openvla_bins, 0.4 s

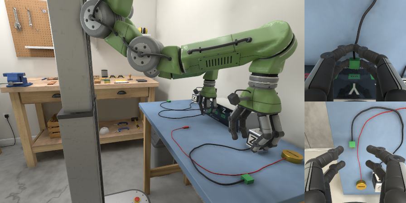R 270 107 429, -2 96 28, -29 -28 92, 46, tips 18 -31 147, 18 31 147, -18 31 147, -18 -31 147. L 301 60 867, -2 96 28, -28 -27 92, 0, tips 19 1 146, 18 -8 147, -18 -17 146, -18 15 145. Base. Camera 350, 2 -96 -29

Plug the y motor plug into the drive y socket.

128 128 128 128 128 128 94 128 128 128 128 128 128 128 128 128 128 128 128 147 127 134 123 132 126 0 128 128 128 128 128 128 128 128 128 128 128 128 128 128 128
